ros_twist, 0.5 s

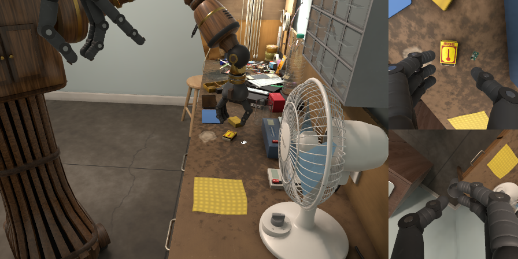R 666 36 460, 0 0 -100, 0 100 0, 14, tips 0 -17 145, 23 15 146, 0 15 146, -23 101 130. L 508 610 85, 0 0 -100, 94 33 0, 55, tips 0 37 145, 23 -35 147, 0 -35 147, -23 -35 147. Camera 1173 -145 596, -66 57 -49, 64 76 1

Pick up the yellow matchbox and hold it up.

right_twist: {linear: {x: -0.007, y: -0.001, z: 0.000}, angular: {x: 0.00, y: 0.00, z: 0.00}}
right_gripper: {position: 0.014}
right_thumb: {thumb_x: 0.000, thumb_y: 0.000, thumb_z: 0.000}
right_index: {index_x: 0.000, index_y: 0.000, index_z: 0.000}
right_middle: {middle_x: 0.000, middle_y: 0.000, middle_z: 0.000}
right_ring: {ring_x: 0.000, ring_y: 0.001, ring_z: -0.002}
left_twist: {linear: {x: -0.007, y: 0.000, z: -0.001}, angular: {x: 0.00, y: 0.01, z: 0.00}}
left_gripper: {position: 0.055}
left_thumb: {thumb_x: 0.000, thumb_y: 0.000, thumb_z: 0.000}
left_index: {index_x: 0.000, index_y: 0.000, index_z: 0.000}
left_middle: {middle_x: 0.000, middle_y: 0.000, middle_z: 0.000}
left_ring: {ring_x: 0.000, ring_y: 0.000, ring_z: 0.000}
